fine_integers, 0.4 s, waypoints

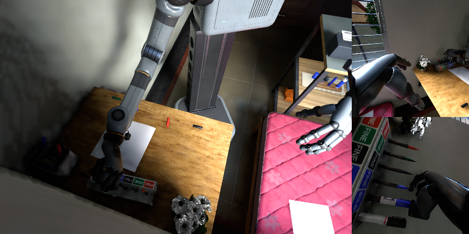R 519 -583 146, 52 -79 -33, 86 47 21, 9, tips 9 29 106, 26 66 109, 6 44 75, -13 41 66. L 520 49 265, -20 -60 -77, -83 52 -19, 96, tips 17 13 122, 29 -106 123, 6 -107 125, -18 -107 121. Base. Camera 686 -356 754, -50 10 -86, 21 98 -1
51897,-58264,14586,11129,15948,-5093,883,859,2939,10574,2565,6551,10893,560,4393,7484,-1314,4055,6641,52015,4854,26548,11710,-22914,6436,9600,1686,1263,12196,2906,-10599,12349,560,-10691,12459,-1799,-10701,12099,0,0,0

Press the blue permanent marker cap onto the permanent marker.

51869,-58472,13391,11264,16019,-4996,1353,2621,2419,10910,2519,6563,10887,560,4395,7496,-1332,4050,6590,52207,4549,26511,11726,-22902,6367,9600,1683,1261,12197,2905,-10594,12350,560,-10686,12460,-1800,-10705,12098,-2,-8,-2
